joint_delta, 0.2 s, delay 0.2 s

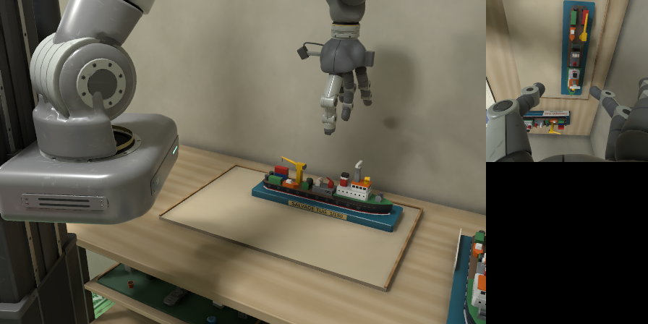R joints -44 29 -2 98 -16 62 -40, 480 375 250, 1 0 -100, 43 90 0, 85, tips 0 -54 177, 30 124 157, 0 54 178, -30 125 157. Torso joints 868. Base. Camera 332 -660 567, -6 92 -39, 100 7 1

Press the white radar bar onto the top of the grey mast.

R482466500549507489518567t500464500i500500500m500536500r500500500 B500500500
